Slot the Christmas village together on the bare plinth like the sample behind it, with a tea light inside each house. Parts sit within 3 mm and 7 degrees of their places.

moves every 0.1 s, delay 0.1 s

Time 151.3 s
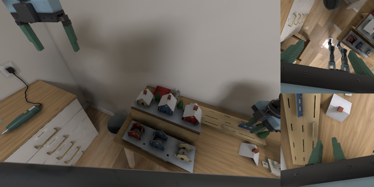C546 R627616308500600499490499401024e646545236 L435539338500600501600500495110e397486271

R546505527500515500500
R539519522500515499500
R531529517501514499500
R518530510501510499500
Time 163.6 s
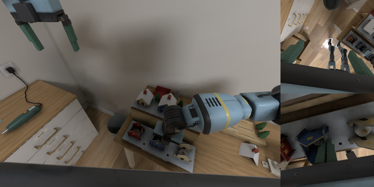C546 R531638300500600499591499458002e603556294 L435539338500600501600500495110e397486271

R501501500
R501500500500500500512
hold
hold
R500500500
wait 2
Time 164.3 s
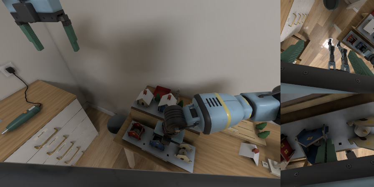C546 R531638300500600499591499458002e603556294 L435539338500600501600500495110e397486271

hold
hold
R500498500
R500490500e499491502
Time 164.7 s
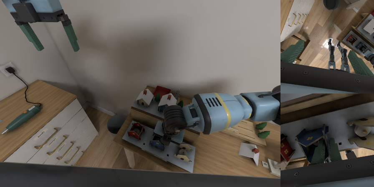C546 R531638300501600499591499458014e603556294 L435539338500600501600500495110e397486271

R500480500e501485501
R500468500
R501457500500500500540
R501451500500500499540
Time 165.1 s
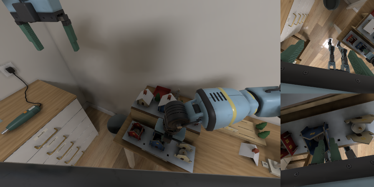C546 R531629300500600499591499458014e604550294 L435539338500600501600500495110e397486271

R501448501500500499540
R503447502500500500540e506468495
R505449503500501500531e507469493
R506456505500504500500e507475492
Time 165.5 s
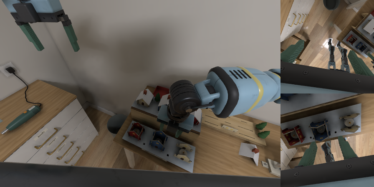C546 R532607300501600500591499458061e607538293 L435539338500600501600500495110e397486271

R508465506500509500500
R513479510500520499500
R517489513501530499500
R520495515502535498500
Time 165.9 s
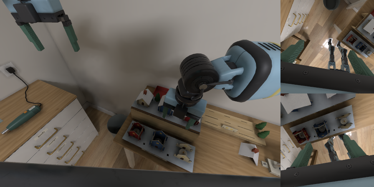C546 R536592304501600500583499444077e610529289 L435539338500600501600500495110e397486271

R521499516502536498500e510495492
R521501516501536498500
R521500515501535498500
R521499515501535498500
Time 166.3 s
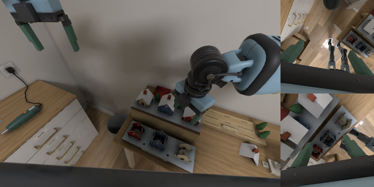C546 R545590310504600501542499409077e615528285 L435539338500600501600500495110e397486271

R521500514501535498500
R521501514500535497500e503497496
R521500515500536497500e503496496
R521499515500535498500e503497496
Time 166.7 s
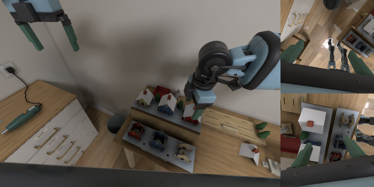C546 R554590316508600498490499401077e618527283 L435539338500600501600500495110e396486271

R521500514499535498500
R521500514499535498500
R520501514499535498500
R520500514499536498500
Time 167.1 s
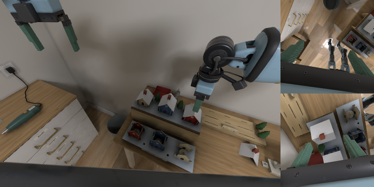C546 R563590322509599493440499420077e619527281 L435539338500600501600500495110e397486271

R520499514498536498500
R520500514498535499500
R519500514498535499500e502499498
R519500514498535499500e501498498
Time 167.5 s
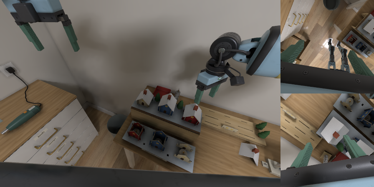C546 R572590329506599486407500462077e621528281 L435539338500600501600500495110e397486271

R519500515498535500500
R518501514498535500500
R517506513498534500500
R514514511499526500500
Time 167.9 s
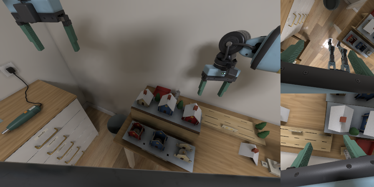C546 R580591335497598481401500515077e621529280 L435539338500600501600500495110e397486271

R510525508499518501500
R507537506500509501500
R506547505
R504552503e496520507
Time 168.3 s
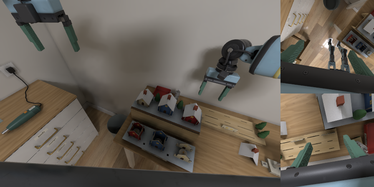C546 R585601339491598481410500543077e622535281 L435539338500600501600500495110e397486271

R502552502
R501550502
R501547501
R501537500
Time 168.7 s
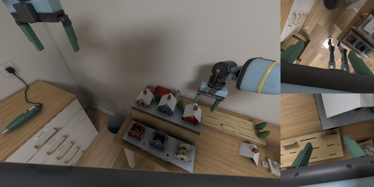C546 R586623340491598481410500543077e620544283 L435539338500600501600500495110e397486271

R500525500
R500512500
R500504500
hold
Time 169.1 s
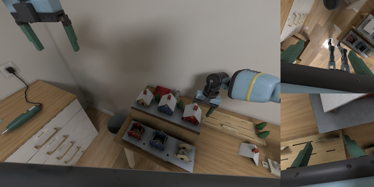C546 R586635340491598481410500543077e618550285 L435539338500600501600500495110e397486271

hold
R500506500499500500500
R501513499
R500518499499500500500
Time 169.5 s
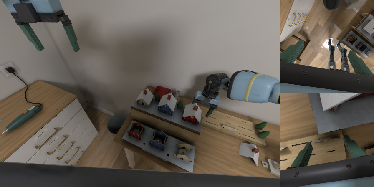C546 R586637340491598481410500543077e617551285 L435539338500600501600500495110e397486271

R500519500
R500518500
R500514500
R500508500
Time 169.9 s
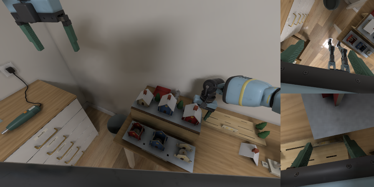C546 R587645339491598480410500543077e615555286 L435539338500600501600500495110e397486271

hold
hold
R500500500500500500485
hold
hold
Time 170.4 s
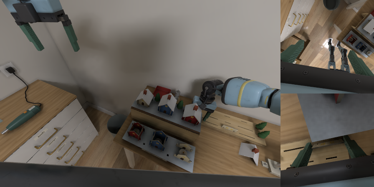C546 R587646340491598480410500543074e614556287 L435539338500600501600500495110e397486271

hold
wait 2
R500491500
R500480500
R500465500e508478497
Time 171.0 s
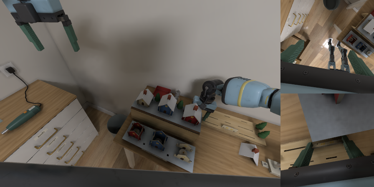C546 R587645339491598480410500543071e615556286 L435539338500600501600500495110e397486271

R500455499
R500449499
R500447498
R500447497499500500500
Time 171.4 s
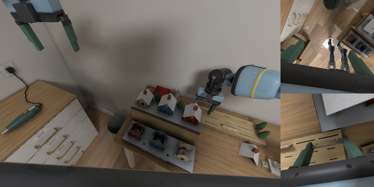C546 R587626339491598481410500543071e619545284 L435539338500600501600500495110e397486271

R500447495
R500449491499497499500
R500454485500491500500e508477488
R500470472500480500500
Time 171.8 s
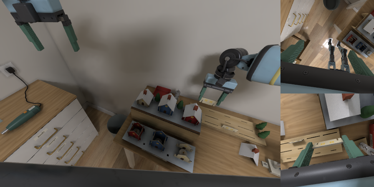C546 R587604337492598480409501542071e623535280 L435539338500600501600500495110e397486271

R500487459500470500500
R498499453499465500500
R494499453499464500500
R489500454499464500500
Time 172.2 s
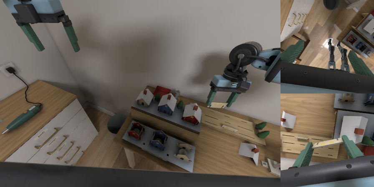C546 R586596321500598479400501503071e630531271 L435539338500600501600500495110e397486271

R484500456500464500500
R479500459500464500500e502497496
R473500463499464500500e497493504
R468500468499465500500e489494514
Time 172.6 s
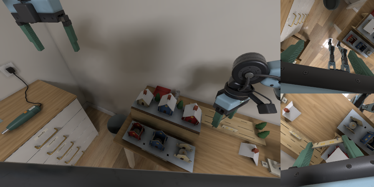C546 R579595302511598482414501450071e633531266 L435539338500600501600500495110e397486271

R465502472500466501500e485494519
R469516477499471501500
R477530483499479500500
R485542489500489500500
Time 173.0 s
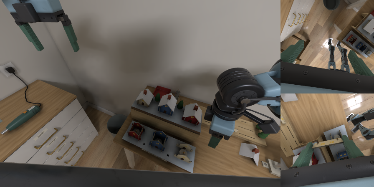C546 R566598289518598489448500414071e628529273 L435539338500600501600500495110e397486271

R492550494500496501500
R497551497e493526510
R499548499
R499537500
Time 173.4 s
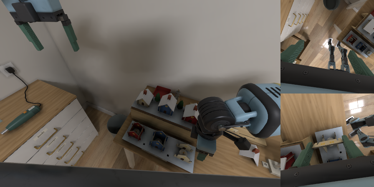C546 R561618286519598490458499409071e623540280 L435539338500600501600500495110e396486271

R499526500
R500512500
hold
R500500500
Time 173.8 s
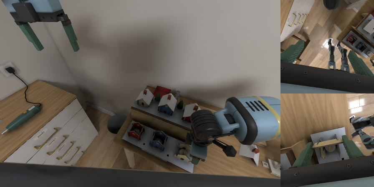C546 R561630286519598491458500409071e621546282 L435539338500600501600500495110e397486271

hold
hold
R499502500
R498504501
R498505501
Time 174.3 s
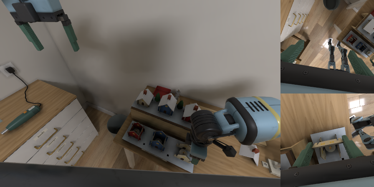C546 R561630286519598491458500409071e621547282 L435539338500600501600500495110e397486271

R498505501
R499505500
R500506500
R500506500
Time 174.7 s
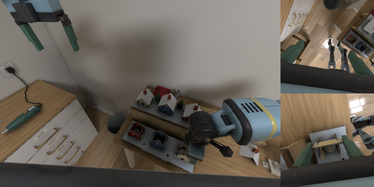C546 R560633286519598491458500409071e620548283 L435539338500600501600500495110e397486271

R499506500
R499505500
R499505501
R500506501
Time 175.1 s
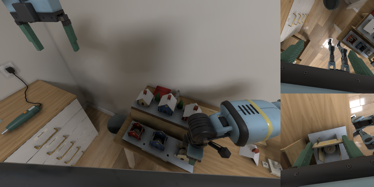C546 R560635286519598491458500409071e619550284 L435539338500600501600500495110e397486271

R500506500
R500505499
R500505500
R500506500
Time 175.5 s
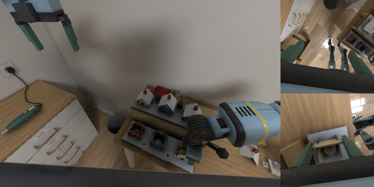C546 R560638286519598491458500409071e619551284 L435539338500600501600500495110e397486271

R500506500
R500506500
R500506500e497500502
R500505500
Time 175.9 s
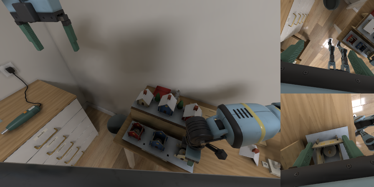C546 R560640286519598491458500409071e618553284 L435539338500600501600500495110e397486271

R500505500
R500506500
hold
R500503500500501500500
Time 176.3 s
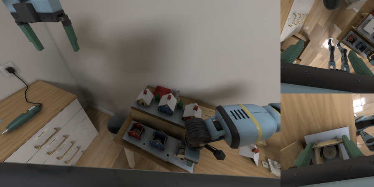C546 R560642286519598490458500409071e617553285 L435539338500600501600500495110e397486271

hold
R500503500500500500500
R500502500
R500500500
R500499500500500500511
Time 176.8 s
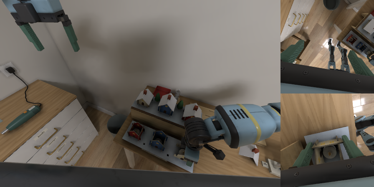C546 R560642286520598490457500410071e617553285 L435539338500600501600500495110e397486271

hold
hold
hold
R500498500
R500490500
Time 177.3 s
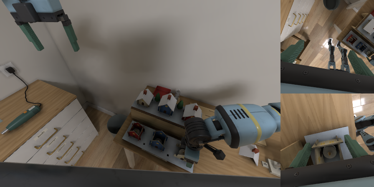C546 R560642286520598490457500410082e617553285 L435539338500600501600500495110e397486271

R502481500
R508470500501500501500
R516466499501500502460
R530473497501500503460
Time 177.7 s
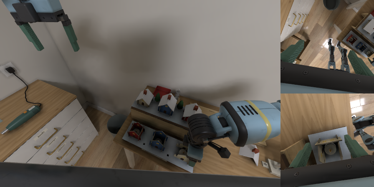C546 R562634286519598491457500410082e621549282 L435539338500600501600500495110e397486271

R543484496501500503460e539486452
R549493501502500503463
R549498508502500503500
R548500516501500503500
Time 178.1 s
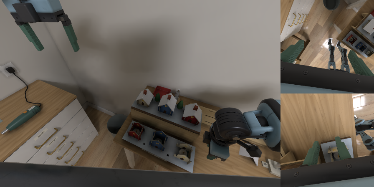C546 R577626286514599493457500410033e636543263 L435539338500600501600500495110e396486271

R544500523501500502500
R542500528502500502500
R540500531502500503500
R539500533502500503500
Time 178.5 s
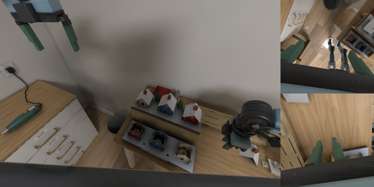C546 R597626295509599495457500410024e643544247 L435539338500600501600500495110e397486271

R538500534502499503500e499496502
R536502534502499503500
R535505535502500503500
R533511532501500503500
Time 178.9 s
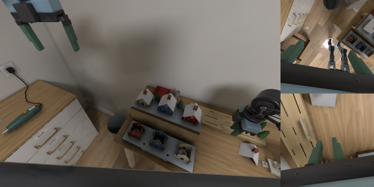C546 R614626310504600498458500409024e643543247 L435539338500600501600500495110e397486271

R529515528502500502500
R518517518
R509516508501500500500
R503509503
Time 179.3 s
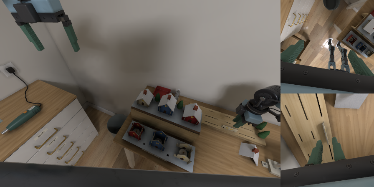C546 R626632321500600499457500410024e641545254 L435539338500600501600500495110e397486271

hold
hold
R499501500
R499507499
